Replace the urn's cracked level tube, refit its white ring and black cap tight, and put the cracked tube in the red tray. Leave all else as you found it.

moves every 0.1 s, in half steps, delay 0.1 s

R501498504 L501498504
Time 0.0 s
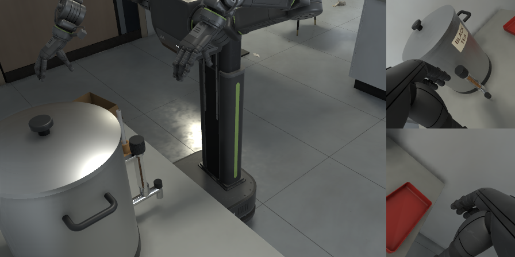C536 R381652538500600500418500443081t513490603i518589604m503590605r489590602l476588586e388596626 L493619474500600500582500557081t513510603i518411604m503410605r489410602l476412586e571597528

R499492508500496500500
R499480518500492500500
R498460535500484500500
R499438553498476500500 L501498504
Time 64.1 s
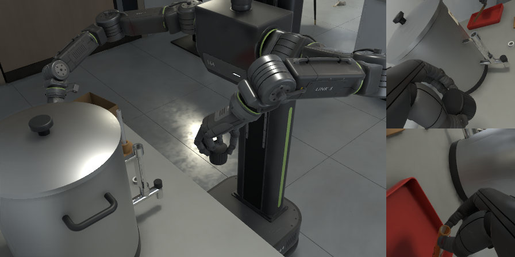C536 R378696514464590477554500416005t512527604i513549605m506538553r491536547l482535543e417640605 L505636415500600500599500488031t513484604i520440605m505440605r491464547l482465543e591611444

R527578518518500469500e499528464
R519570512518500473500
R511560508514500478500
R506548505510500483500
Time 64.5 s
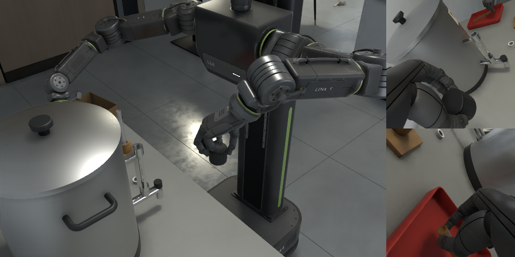C536 R383708517479597486554500416004t512527604i513549605m506538553r491536547l482535543e417644600 L505636414500600500599500488031t513484604i520440605m505440605r491464547l482465543e591611444

R505536504508500489500
R503522502506500492500
R502512501
hold
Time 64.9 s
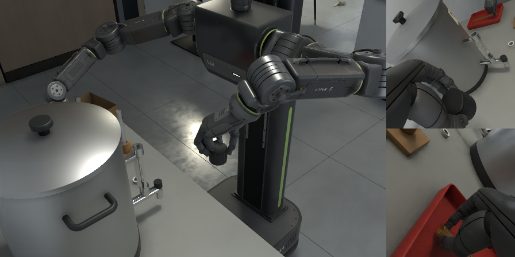C536 R384715518487599492554500416004t512527604i513549605m506538553r491536547l482535543e417648595 L505636414500600500599500488031t513484604i520440605m505440605r491464547l482465543e591611444

R502502501
Lt500485497m500507498
hold
hold
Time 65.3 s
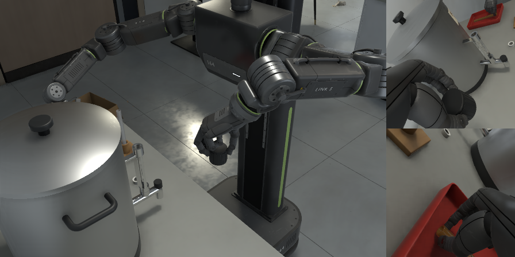C536 R384716518488599492554500416004t512527604i513549605m506538553r491536547l482535543e417648595 L505636414500600500599500488031t513484604i520440605m505440605r491464547l482465543e591611444

R502502501t501507498i501493498
R502498501t499500500i500499500
Rt500499500i500501500
R500494503t500498500i500501500
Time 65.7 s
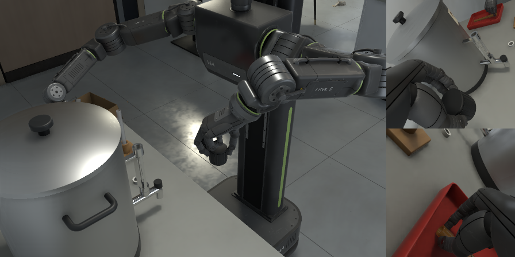C536 R384716518488599492554500416006t512526604i513550606m506538553r491536547l482535543e417648594 L505636414500600500599500488031t512484604i520440605m505440605r491464547l482465543e591611444

R500494503t500498500i500502500
R500492503t500498500i499503500
R502482501t500496500i499506500m500498503r500500502l500499503
R502464501t501497500m500499503r500499503
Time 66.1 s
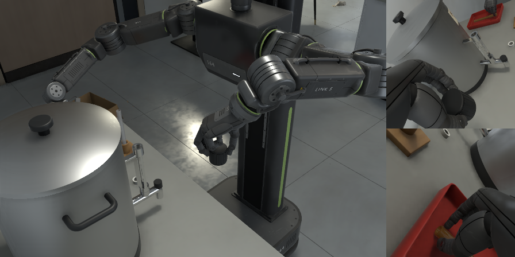C536 R384716518488599492554500416009t512524604i513552606m506538553r491536547l482535543e417648595 L505636414500600500599500488031t512484604i520440605m505440605r491464547l482465543e591611444

R504434501500502500500m500499506r500498506l500498505
R512406501501504498500r500500504e493454522
R533392502501512496500r500500502l500500502e496442542 Lt502485497
R559392502503522492500t500499500i500501499m500500502r500500502l501500501e499438552
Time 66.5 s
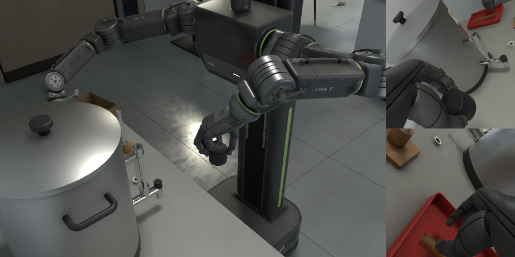C536 R384704518488599493553500415013t513521604i512558606m506536559r491534552l481533548e416644598 L505636414500600500599500488031t512484604i520440605m505440605r491464547l482465543e591611444

R579398501503528490500t500498500m500500502l501500501
R589402501504532488500
R594404501504534488500m499500502r500500502l500500501
R597406500502536487500l500500501
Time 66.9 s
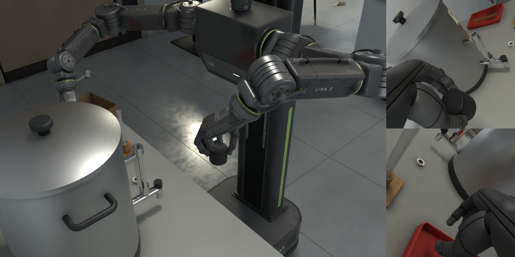C536 R397687518492600497538500408015t513520604i512558605m506536561r491534554l482533549e417634607 L505636414500600500599500488031t513484604i520440605m505440605r491464547l482465543e591611444

R602412501502534487500
R606420502504530488500m500500501
R613438502503524490500
R613458502502518494500e504474511
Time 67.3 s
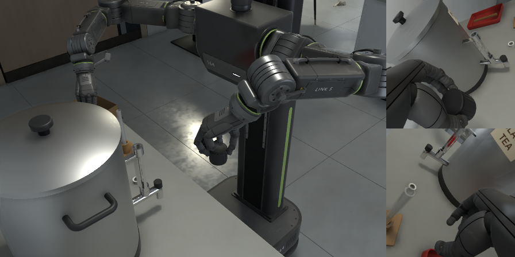C536 R414673518497600500520500402016t513519604i512559605m505536562r491534555l482533550e418627614 L505636414500600500599500488031t513484604i520440605m505440605r491464547l482465543e591611444

R596478502501510496500e502480504
R572492501
R542500501
R520500503
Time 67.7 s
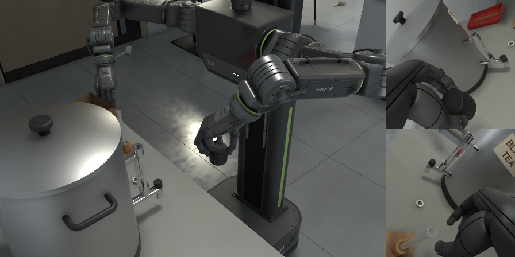C536 R429669518499600500514500401016t513519604i512559605m505536562r491534555l482533550e419624615 L505636414500600500599500488031t513484604i520440605m505440605r491464547l482465543e591611444

R508500503
hold
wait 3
R500500500
hold
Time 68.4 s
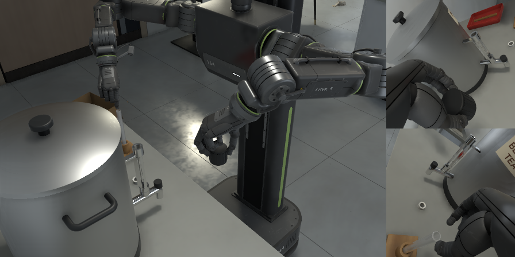C536 R431669518500600500514500401016t513519604i512559605m505536562r491534555l482533550e419624615 L505636414500600500599500488031t513484604i520440605m505440605r491464547l482465543e591611444

hold
hold
R502508501
R500518500
R500526500
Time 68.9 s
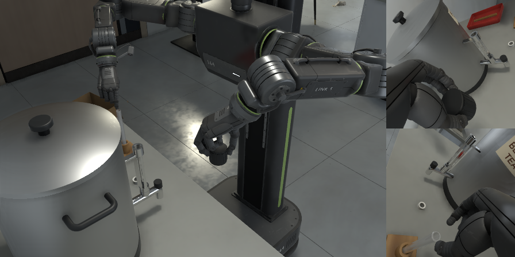C536 R430670518500600500514500401016t513519604i512559605m505536562r491534555l482533550e419624615 L505636414500600500599500488031t513484604i520440605m505440605r491464547l482465543e591611444

R502530501
R502530501
R502528501
hold
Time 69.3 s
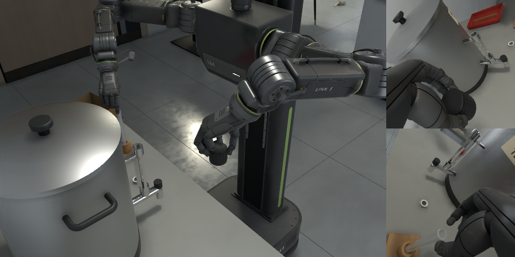C536 R430675517500600500514500401016t513519604i512559605m505536562r491534555l482533550e419625614 L505636414500600500599500488031t513484604i520440605m505440605r491464547l482465543e591611444

R500508503
hold
Rt500502500i500498500
Rt500504500i500496500
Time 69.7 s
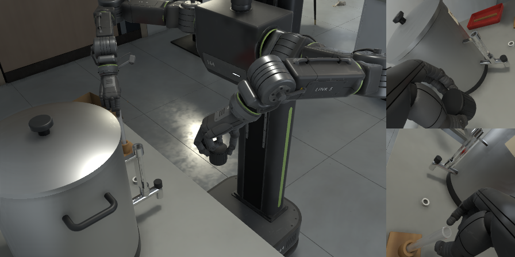C536 R430677517500600500514500401016t513519604i512559605m505536562r491534555l482533550e418626614 L505636414500600500599500488031t513484604i520440605m505440605r491464547l482465543e591611444

R502500501t500504500
Rt500504500i500496500
Rt500504500i500496500
Ri500496500
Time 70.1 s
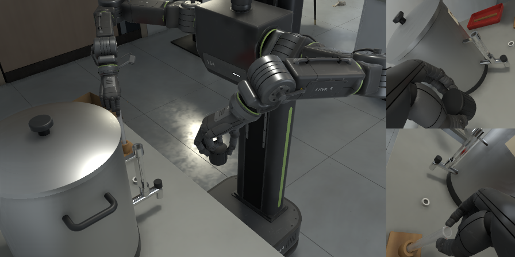C536 R430677517500600500514500401009t513524604i513555605m505536562r491534555l482533550e418626614 L505636414500600500599500488031t513484604i520440605m505440605r491464547l482465543e591611444

Rt500503500i501496500
Rt500503500i501496500
Rt500501500i500499500
Rt500506498i500494498m500500499r500500499
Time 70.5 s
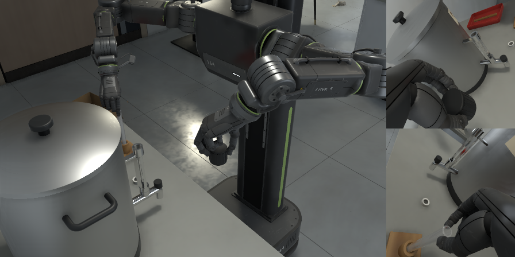C536 R430677517500600500514500401006t513526605i513552606m505536562r491534555l482533550e418626614 L505636414500600500599500488031t513484604i520440605m505440605r491464547l482465543e591611444

Rt501511496i501489496m500500497r500500497l501500498
Rt501513496i502488496
Ri502488496m500500497
R500496503m500500497r500500498l501500498
R500492503r500500498
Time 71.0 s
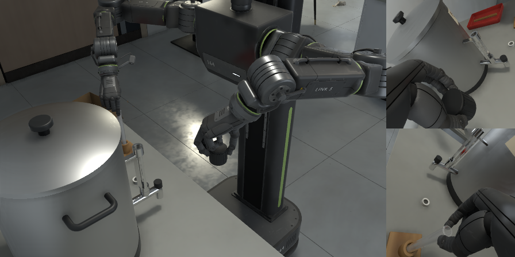C536 R430677517500600500514500401004t513527604i513551605m505536560r492534553l482533548e418626614 L505636414500600500599500488031t513484604i520440605m505440605r491464547l482465543e591611444

R502482501m500500497r500500498l500500498
R502468501
R502442501m500500497r500500498l500500498
R503416500
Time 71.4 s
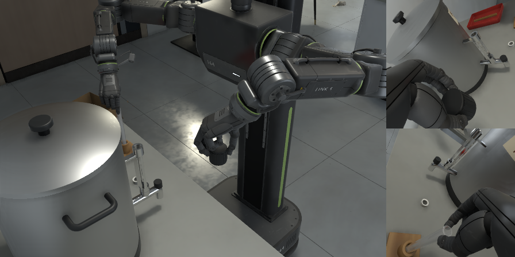C536 R430675517500600500514500401004t513527604i513551605m505537557r492534551l482533546e419626614 L505636414500600500599500488031t513484604i520440605m505440605r491464547l482465543e591611444

R509396482500502500500e498458473
R518388459500506500500t502512496m500501498r500501498l500501499e494444451
R526392432500510500500
R533400412500512500500
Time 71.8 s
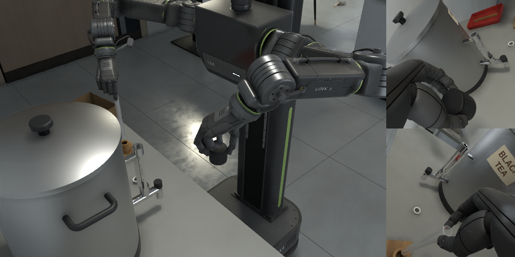C536 R431659515500600500513500401004t513527604i513551605m505537554r492534549l482533544e418620611 L505636415500600500599500488031t513484604i520440605m505440605r491464547l482465543e591611444

R537408400500514500500
R541410396498514499500
R542412397497514500500
R542410397497514500500e529436387
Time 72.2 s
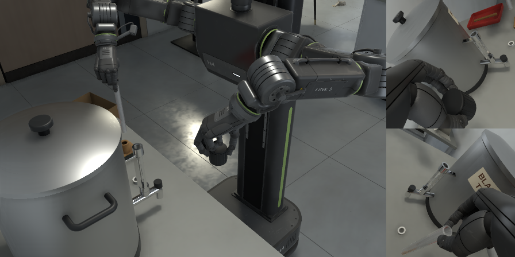C536 R437643499500600501505501400004t513527604i513551605m505538553r492535548l482534544e418610594 L505636414500600500599500488031t513484604i520440605m505440605r491464547l482465543e591611444

R541412398499516502500
R541412396499516502500 Lt503485497i499508498m499507497
R541414396499516502500
R541416396497514500500
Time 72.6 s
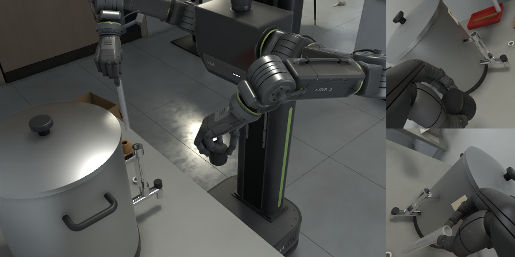C536 R443629481500600501497501400004t513527604i513551605m505538553r492535548l482534544e424599575 L505636414500600500599500488031t513484604i520440605m505440605r491464547l482465543e591611444

R537430400497512500500
R535448406497508500500e567474403
R533468412497506500500e566484412 Lt500484497
R530482420
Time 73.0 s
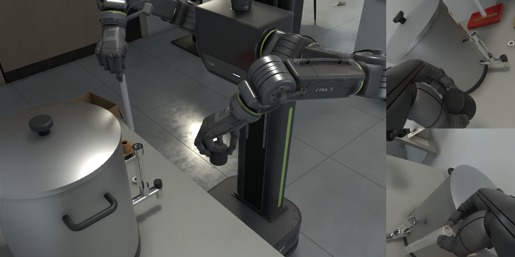C536 R449617465500600501490501400004t513527604i513551605m505538553r492535548l482534544e434592557 L505636414500600500599500488031t514484604i520440605m504441604r491464547l482465543e591611444

R526492432
R518498446
R510500467
R505500486
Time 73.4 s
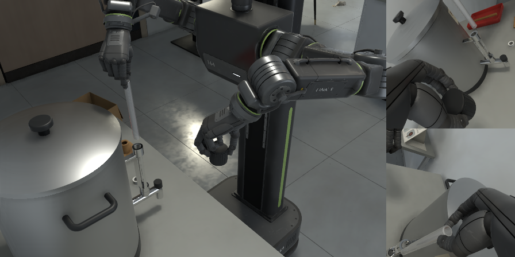C536 R455614450500600501488501401004t513527604i513551605m505538553r492535548l482534544e444592545 L505636414500600500599500488031t514484604i520440605m504440604r491464547l482465543e591611444

hold
Lt500484497m501506498
hold
hold
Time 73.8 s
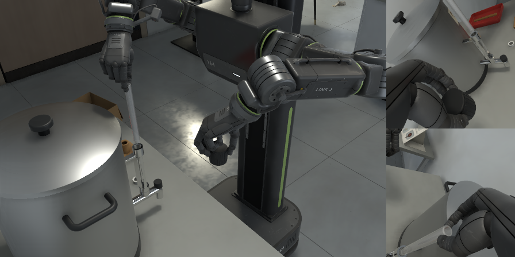C536 R455614448500600500488500401004t513527604i513551605m505538553r492535548l482534544e446592543 L505636414500600500599500488031t513484604i520440605m504440604r491464547l482465543e591611444

R500508500
R498516499
R497518500
R499516502
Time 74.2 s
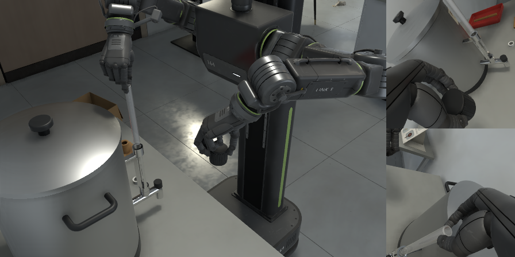C536 R455615448500600500488500401004t513527604i513551605m505538553r492535548l482534544e445593542 L505636414500600500599500488031t512484604i520440605m505440604r491464547l482465543e591611444

R499514504
R500512503
hold
hold
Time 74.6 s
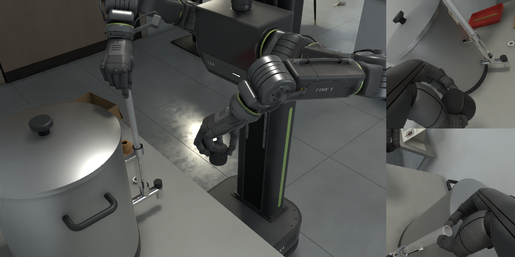C536 R455618448500600500488500401004t513527604i513551605m505538553r492535548l482534544e444594543 L505636414500600500599500488031t512484604i520440605m505440604r491464547l482465543e591611444

R500504503
hold
hold
R500512507t502519493i504481492r500501499l500501499
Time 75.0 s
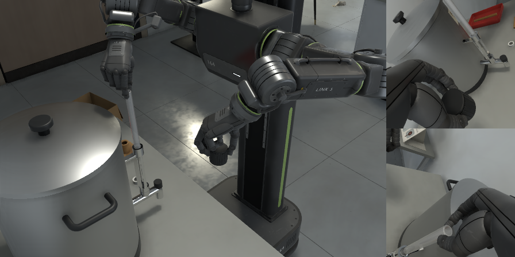C536 R455619447500600500488500401004t513528604i513551605m505538553r492535548l482534544e444594542 L505636414500600500599500488031t512484604i520440605m505440604r491464547l482465543e591611444

R502524511t503525490i505475488
R500544510t502525489i503475487
R498562509t504525489i501474487e481518506
R499580504t507525489i503475487
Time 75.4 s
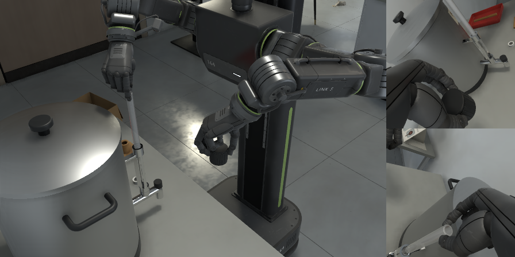C536 R455621448500600499488499401003t510529604i515550605m505538553r492536547l482535543e443595543 L505636414500600500599500488031t512484604i520440605m505440604r491464547l482465543e591611444

R499588502
R499594502
R499594504
R499580504
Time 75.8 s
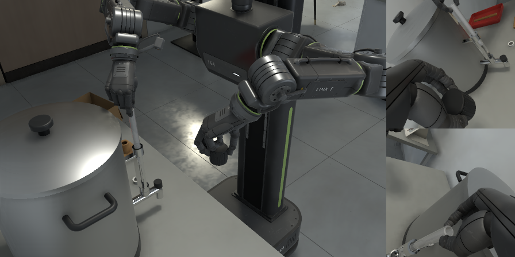C536 R455634448500600500488500401003t511528604i514550605m505538553r492536547l482535543e439599544 L505636414500600500599500488031t512484604i520440605m505440604r491464547l482465543e590611444

R499562504
R499540504
Rt507526488i504476488
R500510503
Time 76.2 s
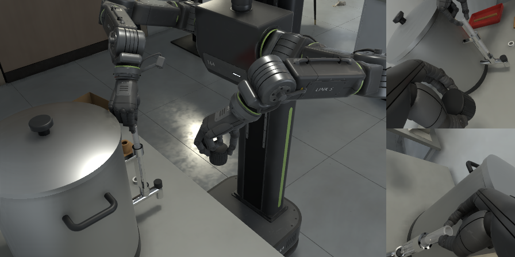C536 R455644449500600500488500401003t512528604i514550605m505538553r492536547l482535543e437604544 L505636414500600500599500488031t512484604i520440605m505440604r491464547l482465543e591611444

hold
hold
hold
R500510503e502500497
R500520503e502500497
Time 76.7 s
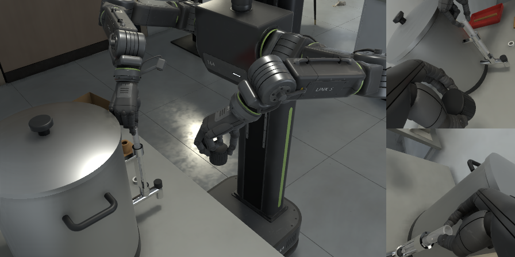C536 R455645449500600500488500401003t513528604i514550605m505538553r492536547l482535543e436604544 L505636414500600500599500488031t512484604i520440605m505440604r491464547l482465543e591611444

R500528503e500506497
R500532503
R500532503
R500534503
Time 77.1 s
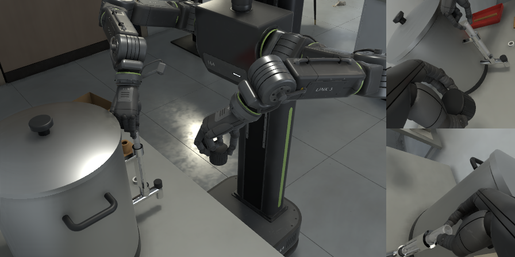C536 R455649449500600500488500401003t514528604i514550605m505538553r492536547l482535543e436605544 L505636414500600500599500488031t512484604i520440605m505440604r491464547l482465543e591611444

R500534503
R500534503
R500530503
R499530502
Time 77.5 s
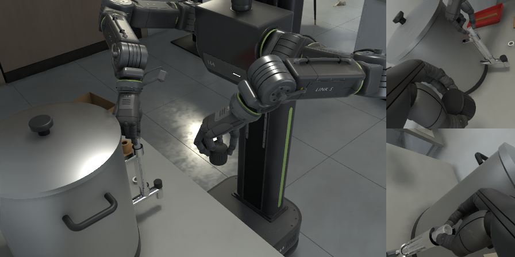C536 R455653449500600500488500401003t515528604i514550605m505538553r492536547l482535543e436607544 L505636414500600500599500488031t512484604i520440605m505440604r491464547l482465543e591611444

R499524502
hold
hold
Rt502525489
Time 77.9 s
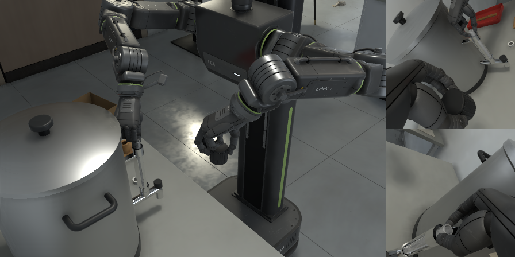C536 R455656449500600499488499401003t515528604i514550605m505538553r492536547l482535543e435608544 L505636415500600500599500488031t512484604i520440605m505440604r491464547l482465543e591611444

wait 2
R499508502t500513495i502487495
R499502502t501500500i500499500
R499500502t500499500i500501500
Rt500499500i500502500
R499496504t500499500i500502500 Lt502484496m500506499
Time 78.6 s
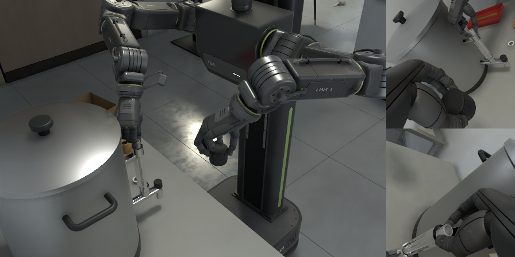C536 R455656448500600500488500401006t515526604i513551605m505538553r492536547l482535543e435608544 L505636414500600500599500488031t512484604i520440605m505440604r491464547l482465543e590611444

R501490506t500499500i500503500
R502478504t499495500i500505500m500499504r500500502l500499503
R500468507t498495500i499504500m500500505r500499503
R492462527t498496500i499503500m500500506r500499506l500499505
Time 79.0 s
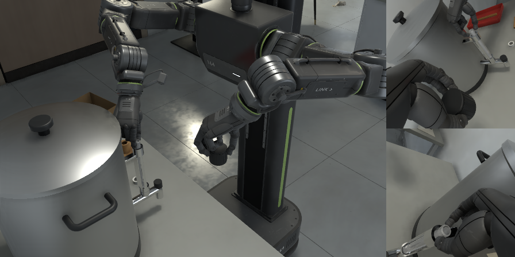C536 R455654449500600500488500401011t515523604i513555605m505537555r492536548l482534544e435608544 L505636414500600500599500488031t513483604i520440605m505439605r491464547l482465543e591611444

R483464552t498499500m500500505r500499505
R471480586m500500502e458478573
R463500610m500500502l500500501e448484596
R459522622500502500500m500500502r500500502l500500501
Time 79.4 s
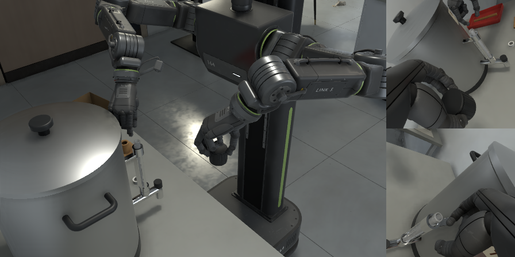C536 R452650457500600500488500401014t513520604i513558605m505537560r492534553l482534548e432604551 L505636414500600500599500488031t513483604i520440605m505439605r491464547l482465543e591611444

R461538623500504500500t500496500i500504500l501499502
R466562609503510500500t500494500i500506500
R473584590503516500500t500495500m500500501
R482608561503522500500
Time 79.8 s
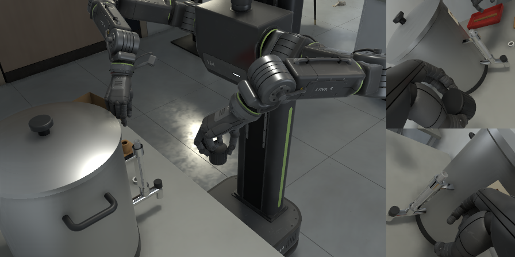C536 R446657476499600499485499401020t513517604i513562605m505537562r492534555l482533550e423605569 L505636414500600500599500488031t513483604i520440605m505439605r491464547l482465543e591611444

R490622537501524498500e485550504
R496630519501526498500e490556483
R500632510500528500500e493564472
R501634506500530500500e498576463
